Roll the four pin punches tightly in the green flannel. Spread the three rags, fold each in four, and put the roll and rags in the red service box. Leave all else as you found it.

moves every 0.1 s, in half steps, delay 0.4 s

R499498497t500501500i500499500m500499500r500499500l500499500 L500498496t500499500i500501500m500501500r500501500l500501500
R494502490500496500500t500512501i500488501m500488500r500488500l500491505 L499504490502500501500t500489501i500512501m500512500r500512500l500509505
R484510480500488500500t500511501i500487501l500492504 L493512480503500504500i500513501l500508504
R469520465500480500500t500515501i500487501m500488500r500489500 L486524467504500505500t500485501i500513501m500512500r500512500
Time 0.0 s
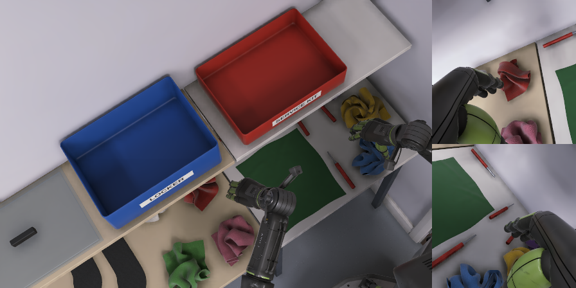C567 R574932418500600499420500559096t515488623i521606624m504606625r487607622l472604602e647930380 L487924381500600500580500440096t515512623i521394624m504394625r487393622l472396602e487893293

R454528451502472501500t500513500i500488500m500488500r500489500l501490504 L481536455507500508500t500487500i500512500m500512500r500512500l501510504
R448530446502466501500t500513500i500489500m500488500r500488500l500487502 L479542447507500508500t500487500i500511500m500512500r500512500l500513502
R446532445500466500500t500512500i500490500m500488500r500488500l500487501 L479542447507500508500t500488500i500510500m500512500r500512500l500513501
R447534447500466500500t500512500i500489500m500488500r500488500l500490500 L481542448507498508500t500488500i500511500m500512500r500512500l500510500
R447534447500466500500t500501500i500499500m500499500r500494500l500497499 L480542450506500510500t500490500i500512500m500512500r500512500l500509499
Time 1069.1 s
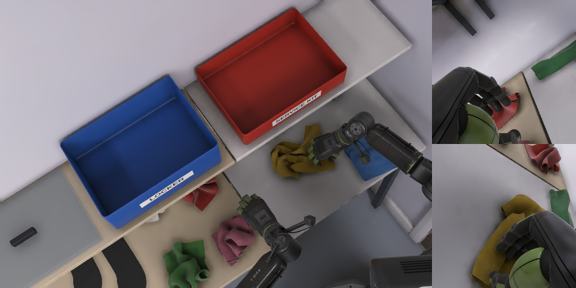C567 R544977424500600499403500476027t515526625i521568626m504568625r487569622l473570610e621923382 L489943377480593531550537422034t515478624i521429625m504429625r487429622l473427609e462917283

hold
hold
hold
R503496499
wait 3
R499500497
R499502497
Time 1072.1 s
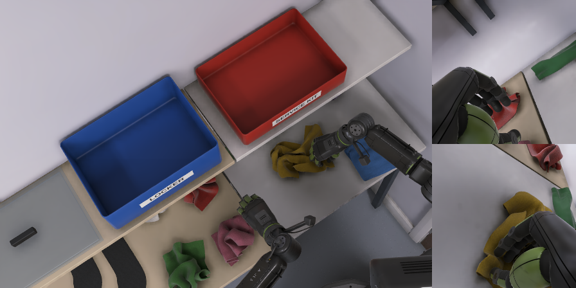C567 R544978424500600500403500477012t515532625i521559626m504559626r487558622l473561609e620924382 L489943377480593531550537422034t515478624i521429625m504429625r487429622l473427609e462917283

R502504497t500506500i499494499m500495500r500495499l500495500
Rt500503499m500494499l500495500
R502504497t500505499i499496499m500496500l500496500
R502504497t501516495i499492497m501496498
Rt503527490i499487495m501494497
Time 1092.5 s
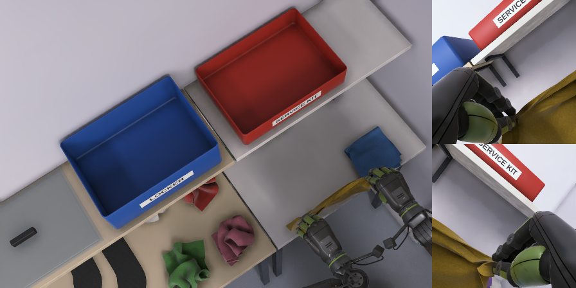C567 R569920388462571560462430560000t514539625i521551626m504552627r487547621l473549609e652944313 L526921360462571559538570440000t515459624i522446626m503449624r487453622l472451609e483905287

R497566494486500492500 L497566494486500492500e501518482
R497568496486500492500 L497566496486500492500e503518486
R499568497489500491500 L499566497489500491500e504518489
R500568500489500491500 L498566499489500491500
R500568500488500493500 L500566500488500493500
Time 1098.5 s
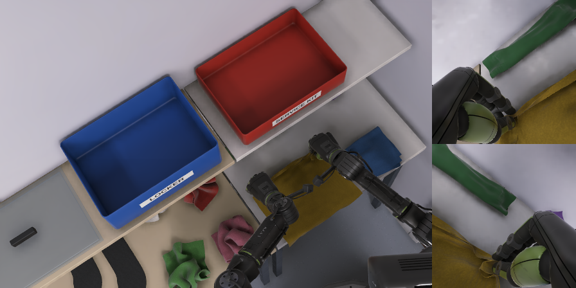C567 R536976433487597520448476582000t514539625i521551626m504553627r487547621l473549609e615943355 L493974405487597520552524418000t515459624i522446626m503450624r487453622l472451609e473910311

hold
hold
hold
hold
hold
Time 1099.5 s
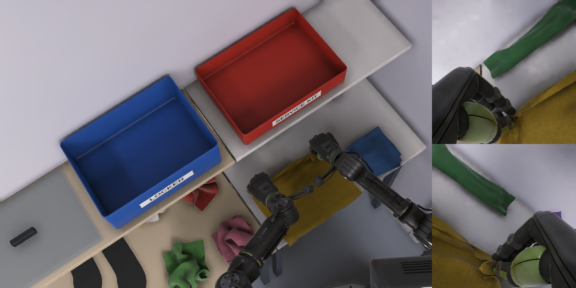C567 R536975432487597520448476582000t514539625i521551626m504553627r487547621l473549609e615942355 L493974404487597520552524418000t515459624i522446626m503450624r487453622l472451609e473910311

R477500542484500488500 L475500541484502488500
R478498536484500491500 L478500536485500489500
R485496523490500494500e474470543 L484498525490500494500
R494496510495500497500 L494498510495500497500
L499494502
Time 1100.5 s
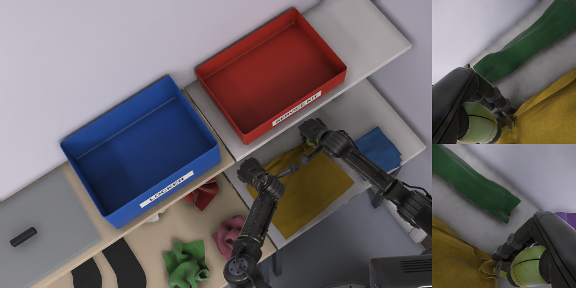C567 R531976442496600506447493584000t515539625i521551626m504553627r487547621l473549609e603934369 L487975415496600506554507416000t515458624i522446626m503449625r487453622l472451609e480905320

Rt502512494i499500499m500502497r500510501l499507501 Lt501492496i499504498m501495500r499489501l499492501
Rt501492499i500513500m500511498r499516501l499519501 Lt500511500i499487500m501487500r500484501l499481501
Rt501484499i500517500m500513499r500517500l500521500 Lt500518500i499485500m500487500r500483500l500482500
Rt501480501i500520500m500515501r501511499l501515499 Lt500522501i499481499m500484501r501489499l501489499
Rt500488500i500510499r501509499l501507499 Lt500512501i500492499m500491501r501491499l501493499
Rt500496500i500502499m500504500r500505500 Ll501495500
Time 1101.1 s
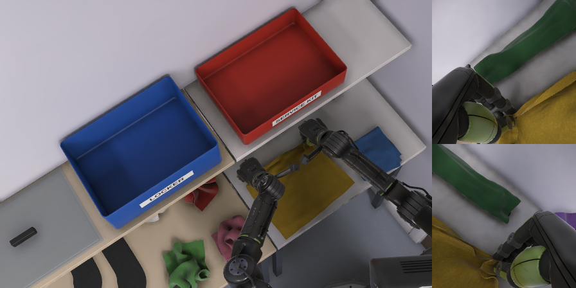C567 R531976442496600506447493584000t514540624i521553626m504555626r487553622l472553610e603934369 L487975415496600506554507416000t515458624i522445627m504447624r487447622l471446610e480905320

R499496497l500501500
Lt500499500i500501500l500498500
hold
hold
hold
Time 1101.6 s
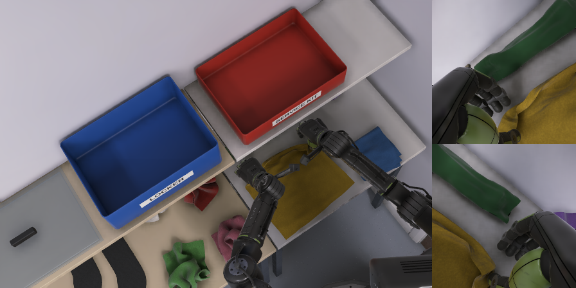C567 R531976442496600506447493584032t515523624i521571625m504570626r488569621l472572609e603934369 L487975415496600506554507416033t515477625i521429625m504430625r488431621l472429609e480905320

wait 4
R500494504 L496496500
R500492512 L489494503
R499488518 L483488506
R502482522501498498500 L478482506
R502476524 L476478505
R503472523 L476474502
R511468518 L476468498e484478500
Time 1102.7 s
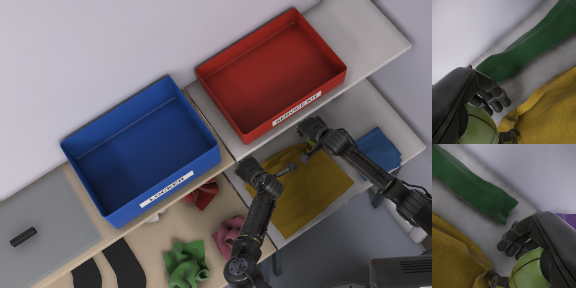C567 R530975444496600506447493584032t515523624i521570625m504570625r487570622l472572609e603933370 L486974416496600506554507416032t515476625i521430625m504430625r488430621l472427609e480905320

R520464513 L479464488
R532462509 L483464477
R542464503 L484462463
R555468496 L487466449
R563470490 L493470439
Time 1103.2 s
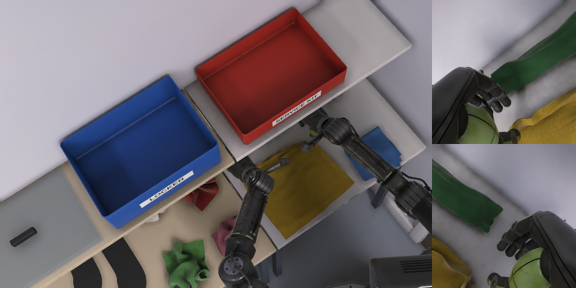C567 R531970450497600506446493584032t515523624i521570625m504570625r487570622l472572609e602929375 L480968417496600506554507416032t515476625i521430625m504430625r488430622l472427609e477901320

R571476484 L499476433
R569480484 L503482433
R554488482 L506490444e472492464
R537496484 L506496457
R519498490 L504498477
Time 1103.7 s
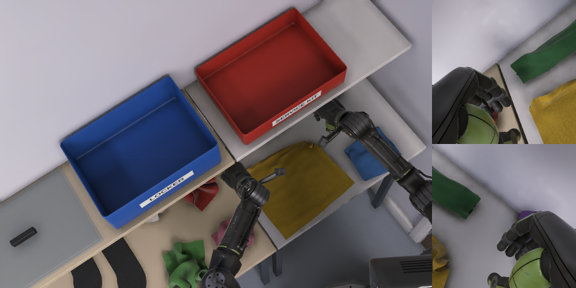C567 R546960451497600506446493584032t515523624i521570625m504570625r487570622l472572609e612930376 L476959405496600506554508416032t515476625i521430625m504430625r488430621l472427609e465898311

R506498497
hold
hold
R485500494t500503500i500497500m500498500r500498500l500498500
R468504491498500499500t500506499
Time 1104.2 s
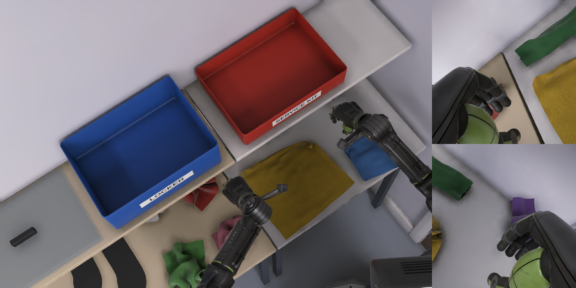C567 R557958448497600506446493584032t515523624i521570625m504570625r487570622l472572609e624932373 L477957393496600506554507416032t515476625i521430625m504430625r488430621l472427609e458897301

R450508491497500498500t500503500i500498500m500498500 L499498497
R437512490495500497500t501509498i500496499m500497499
R432516487495500497500t500498501i500501500m500499500
R432518487497500498500t500506499i500496499m500498499
R439520486497500498500t499496502i500502501m500501501
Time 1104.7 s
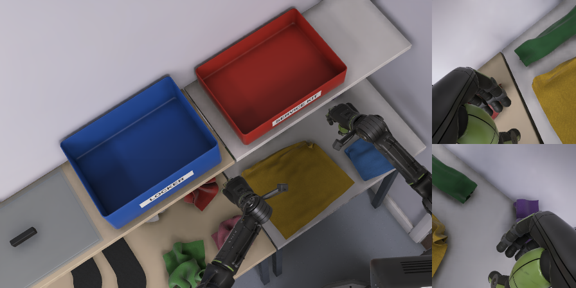C567 R553960447497600505446494584026t515527624i521567625m504568625r487568622l472571609e621932373 L477957393496600506554507416032t515476625i521430625m504430625r488430621l472427609e458897301

R447524489t500497501
R458528488
R469528490t500498500
R481528494e486496501
R490524497e497494505
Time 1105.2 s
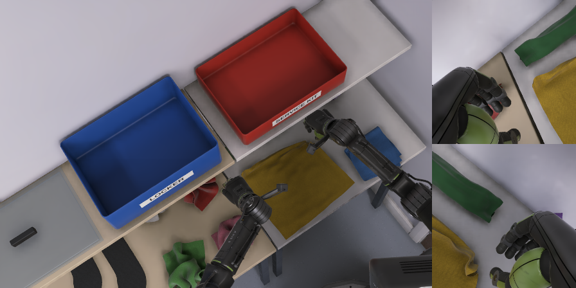C567 R535965444500600500446500584022t515529624i521566625m504567625r487568622l472570609e606931374 L477957393496600506554507416032t515476625i521430625m504430625r488430621l472427609e458897301

R498522499e502494505
R501522498e502496505
R503516499e500498504
R501510498
hold
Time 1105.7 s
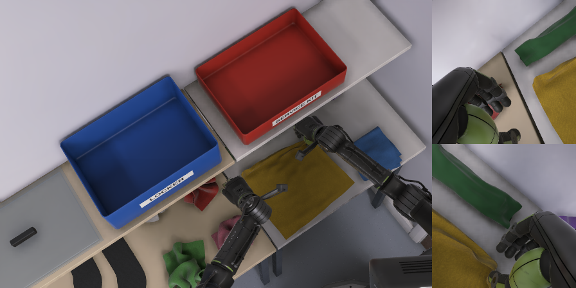C567 R528973442500600500446500584026t515526625i521567626m504567626r487568622l472570609e601930373 L477957393496600506554507416032t515476625i521430625m504430625r488430621l472427609e458897301

R501500498
hold
hold
hold
R501500498
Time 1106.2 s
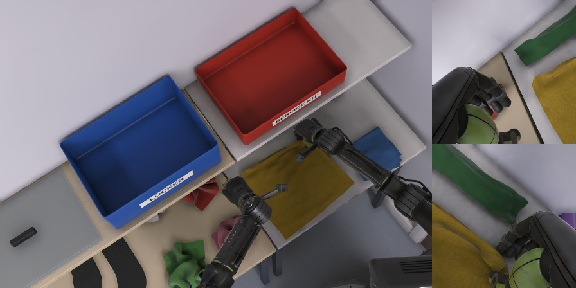C567 R528977442500600500446500584026t515526625i521567626m504567626r487568622l472570609e601930374 L477957393496600506554507416032t515476625i521430625m504430625r488430621l472427609e458897301

hold
R502502497
R501502498
R501502498
R501502498
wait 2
R501500498
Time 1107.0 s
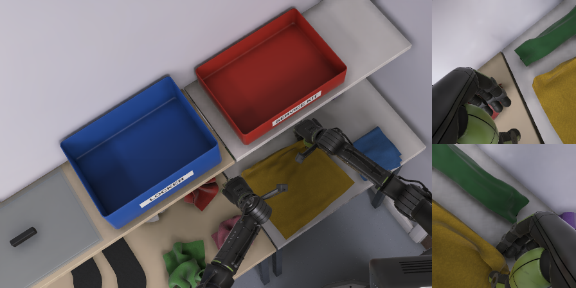C567 R528978442500600500446500584026t515526624i521567626m504567626r487568622l472570609e601930373 L477957393496600506554507416032t515476625i521430625m504430625r488430621l472427609e458897301

R501502498
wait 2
Rt500505500i500494500m500494500r500495500l500495500
hold
R503502499t500505500i500494500m500494500r500495500l500495500
Rt500505500i500494500m500494500r500494500l500494500
Ri500494500m500494500r500495500
Rt500505500i500494500m500494500r500494500l500494500
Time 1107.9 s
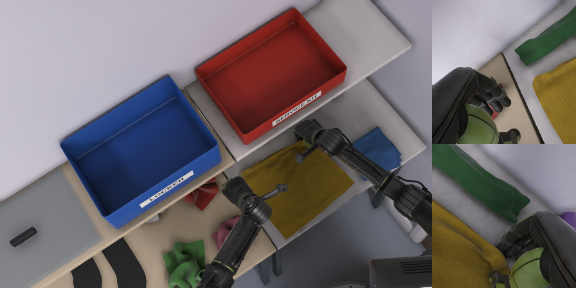C567 R528979442500600500446499584025t515527624i521566626m504566626r487567622l472569609e601930373 L477957393496600506554507416032t515476625i521430625m504430625r488430621l472427609e458897301

Rt500505500i500493500m500494500r500494500l500494500
Rt500506499i500493499m500493499r500494500l500494500
Rt500506499i500492498m500493499r500494500l500494500
Ri500493498m500493499r500494500l500494500
Rt501512497i500493498m501496498r500494500l500494500
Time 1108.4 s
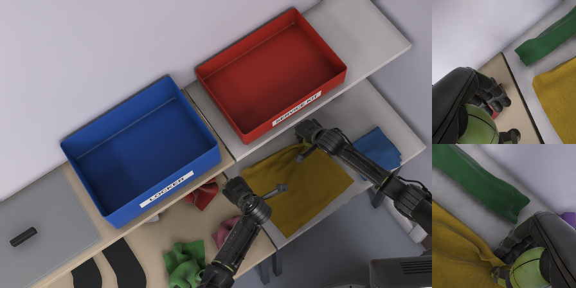C567 R528979442500600500446499584010t515533625i521557626m504557626r487559622l472561609e601930374 L477957393496600506554507416032t515476625i521430625m504430625r488430621l472427609e458897301

R502504497t502523492i499488495m501494496
Rt504532486i498483492m501491494
hold
R502502497
R504502497
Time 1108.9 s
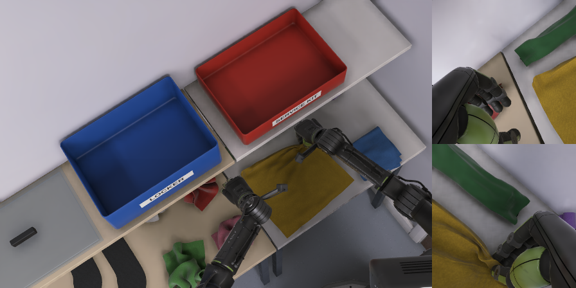C567 R528978442499600501446499584001t515535625i521551626m503551627r487549622l472551610e601930374 L477957393496600506554507416032t515476625i521430625m504430625r488430621l472427609e458897301

hold
R504504497
hold
hold
hold
hold
hold
R504502497
hold
hold
R504504497
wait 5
R503496499500502500500
R504486500503502502500
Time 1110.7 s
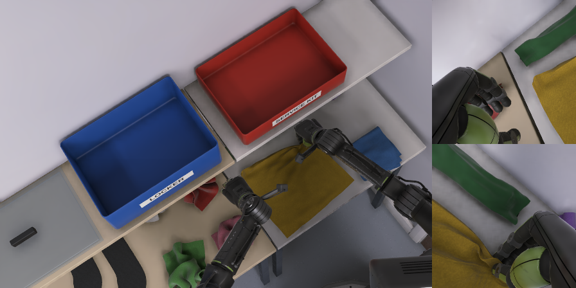C567 R528979442499600501446499584000t515537625i520552626m503551626r487547622l472549610e601930373 L477957393496600506554507416032t515476625i521430625m504430625r488430621l472427609e458897301

R503474504507500504500
R502466505509500505500
R501464507512500507500
R500468509514500508500
R495470513517500510500
R494472515518500512500
R495478513516500512500
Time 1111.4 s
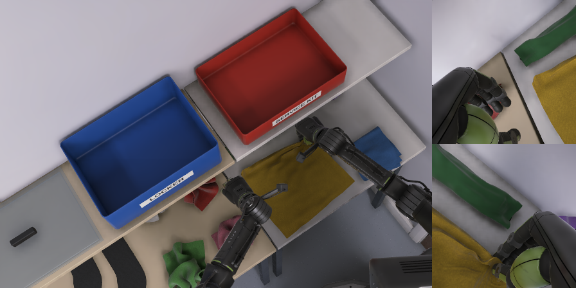C567 R528975443498600504446495584000t515537625i520552626m503551626r487547622l472549610e603931373 L477957394496600506554507416032t515476625i521430625m504430625r488430621l472427609e458897301

R497486510514500508500
R498492503
Ri499481492
R501496498
hold
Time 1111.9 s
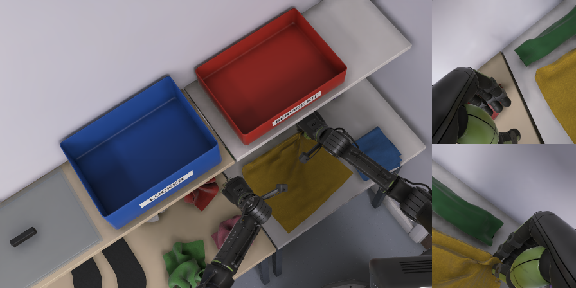C567 R527967448488597520448477582000t515537625i520552626m503551626r487547622l472549610e606932372 L477957393496600506554507416032t515476625i521430625m504430625r488430621l472427609e458897301

Rm502491496
hold
hold
hold
R501504498498500499500
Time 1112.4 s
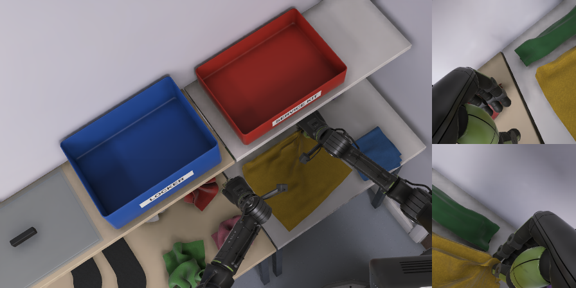C567 R526966449486596523448473581000t515537625i520552626m503551625r487547622l472549610e606933371 L477957393496600506554507416032t515476625i521430625m504430625r488430621l472427609e458897301

R501512498495500497500
R499520497491500495500
R498524495488500493500
R498526495486500492500
R499526493486500492500
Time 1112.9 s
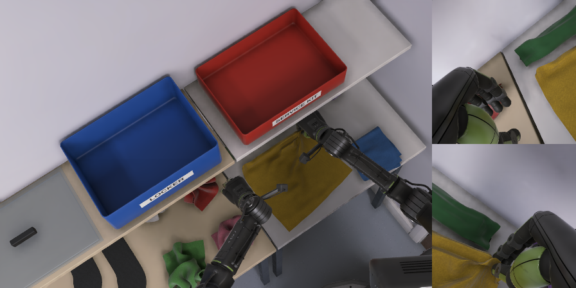C567 R526967448487597522448475582000t515537625i520552626m505551626r487547622l472549610e606933371 L477957393496600506554507416032t515476625i521430625m504430625r488430621l472427609e458897301

R498520495488500493500
R500514496490500494500
R502504497493500496500
hold
hold
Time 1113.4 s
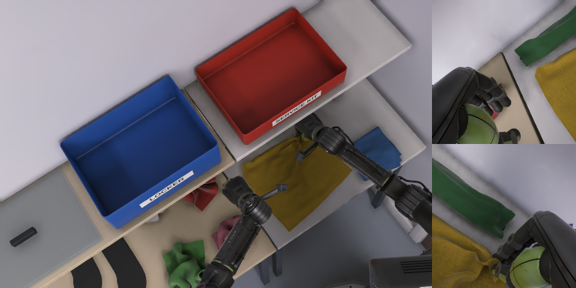C567 R526975447493599510447488584000t515537625i520552626m505551626r487547622l472549610e602930373 L477957393496600506554507416032t515476625i521430625m504430625r488430621l472427609e458897301

hold
Rt503527488i499485493m500493496r500502500l500502500
Rt502512495i500500499m499503498r499511501l498509501
Rt501494499i501512500m499515499r500516500l499519500
Rt501486500i502517500m500513500r500517500l500521500
R501498498t500482501i501519499m500517500r501510499l501514499
Rt499489501i501510499m500509500r501509500l501507499
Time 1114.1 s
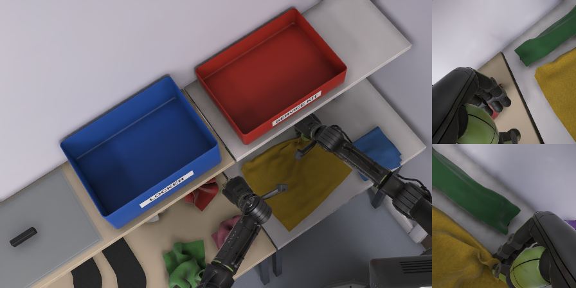C567 R526976447496600506447493584000t515537625i520552626m505551626r487547622l472549609e600929374 L477957393496600506554507416032t515476625i521430625m504430625r488430621l472427609e458897301

Rt500497500i500502499m500505500
Rr500504500
hold
hold
hold
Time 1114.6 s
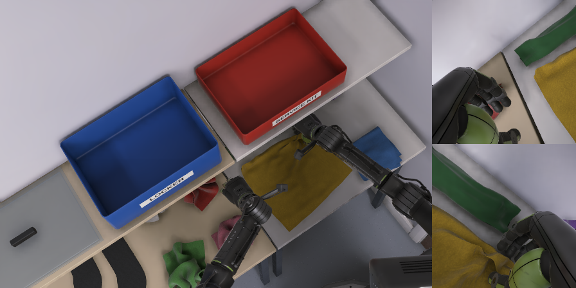C567 R526976447496600506447493584032t515523624i521572625m504570625r488566622l472571609e600929374 L477957393496600506554507416032t515476625i521430625m504430625r488430621l472427609e458897301

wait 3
R501490498
R502480501
R503470502
R503464502
R510462503
R518460505501500498500
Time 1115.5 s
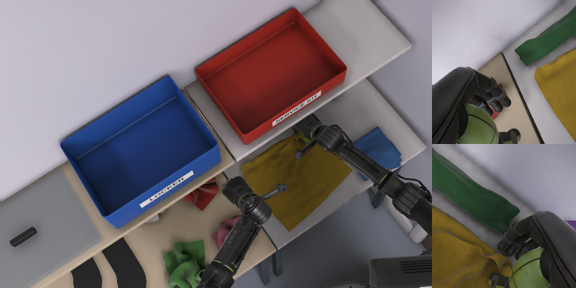C567 R526975447496600506447493584031t515524624i521570625m504570625r488570622l472572609e600929374 L477957393496600506554507416032t515476625i521430625m504430625r488430621l472427609e458897301

R529462505
R539466504
R550472505
R557478504498498499500
R561484502497498498500
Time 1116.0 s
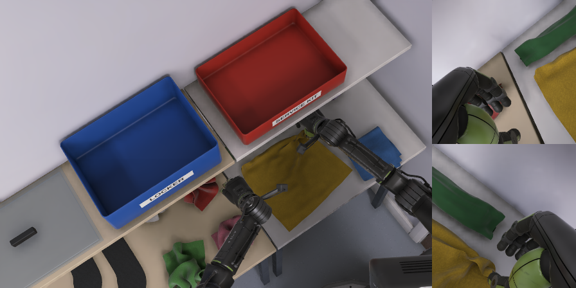C567 R528967448496600506447493584031t515524624i521570625m504570625r488570622l472572609e602928376 L477957393496600506554507416032t515476625i521430625m504430625r488430621l472427609e458897301

R559488501497500498500
R547494499497500498500
R535496499
R519498499
R505498498
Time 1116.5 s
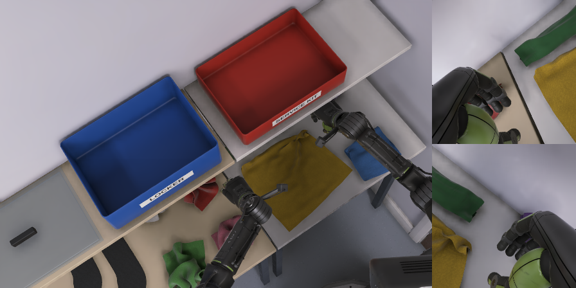C567 R543960450497600505446494584031t515524624i521570625m504570625r488570622l472572609e613928378 L477957393496600506554507416032t515476625i521430625m504430625r488430621l472427609e458897301

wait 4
R499496497
hold
hold
R499498497
hold
R500498496t500504500i500497500m500496500r500496500l500496500 L502498497t500499500i500501500m500501500r500503500l500504500
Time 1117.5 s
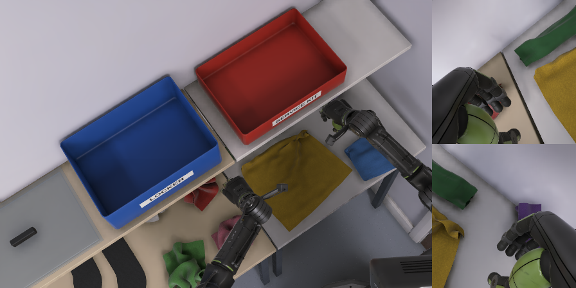C567 R550960450498600504446496584031t515524624i521570625m504570625r488570622l472572609e619928377 L477957393496600506554507416032t515476625i521430625m504430625r488430621l472427609e458897301

R505500487500498500500 L511500492t500492498i500504499m500502499
R509504475500496500500t500503500i500497500r500497500 L524504486500498500500t500496500i500504500m500504500
R513510464500494500500t500506499i500498500 L538510478498496499500t501490498i500505499m500503499
R516512454500492500500t499500500e536510481 L550514473498496499500t500501501i500501501m500502501
R519514449500490500500t500506499i500497500m500498500 L551514471500496500500t500492498i500504499m500502499
R519514449498490499500t500497500i500501500m500501500 L552514469498494499500t499504501i500499500m500500501
R517514450498490499500t500498500i500501500m500500501 L553514470498494499500i500499500
